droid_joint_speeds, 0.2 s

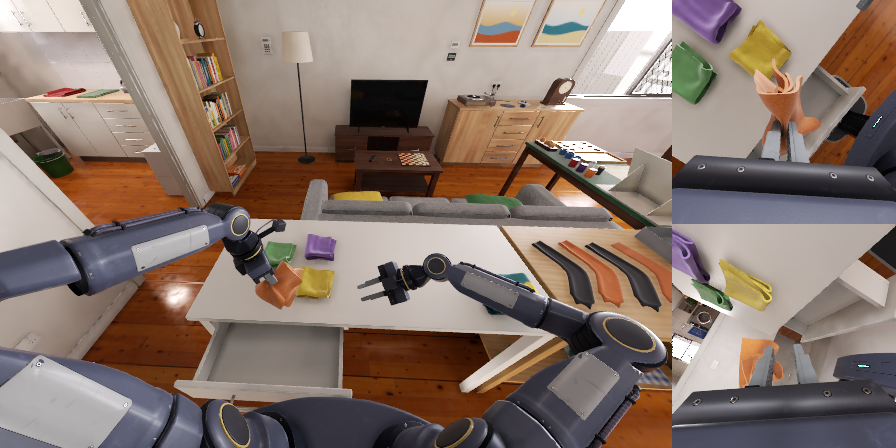R joints 55 67 72 109 -36 45 82, 429 -59 997, -3 83 -55, -84 -32 -44, 25. L joints 43 12 54 111 -24 59 -35, 402 197 1090, 10 -18 -98, -84 -55 2, 8. Torso joints 576. Base. Camera 57 4 1597, 75 4 -66, 5 -100 0

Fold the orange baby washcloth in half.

[0.19, 0.07, 0.09, -0.26, 0.36, 0.21, 0.06, 0.75, -0.49, 0.26, 0.08, -0.35, -0.31, 0.27, 0.06, 0.95, 0.000, 0.000, 0.000, 0.00]
